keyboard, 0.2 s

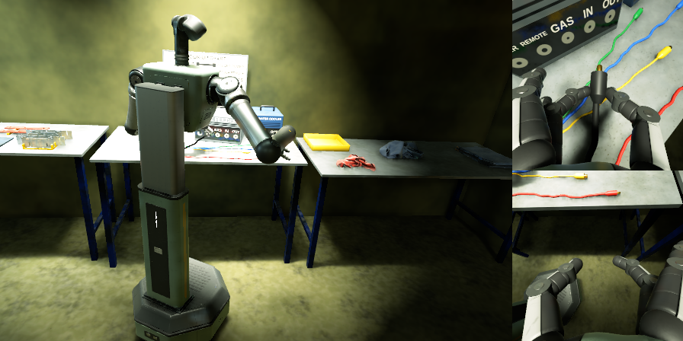R 128 666 1692, -13 68 72, 98 -1 19, 43, tips 0 -31 144, 23 101 131, 0 30 146, -23 100 131. L -258 692 2100, 42 72 56, 76 6 -65, 18, tips 0 19 144, 23 -77 145, 0 -16 146, -23 -77 145. Base. Camera 1669, 3 41 91, 100 -7 0

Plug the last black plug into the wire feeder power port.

L> a28 f2 w17 q8 x15
